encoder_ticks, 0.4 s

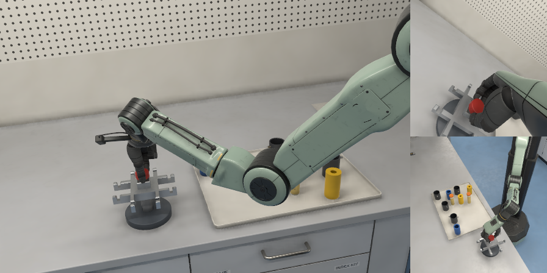R joints -13 34 79 -30 -90 51, 756 69 1054, 0 1 -100, 73 -69 0, 31, tips 19 31 148, 31 81 150, 7 80 149, -13 52 67. Torso joints 786. Base. Camera -63 707 1686, 59 -66 -46, -77 -63 -7
1895,2438,2943,1709,1020,2627,31,19,31,148,31,81,150,7,80,149,-13,52,67,786,0,0,2048

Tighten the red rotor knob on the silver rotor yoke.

1864,2558,2721,1617,885,2992,16,22,47,144,30,74,148,8,74,147,-13,52,67,786,0,0,2048
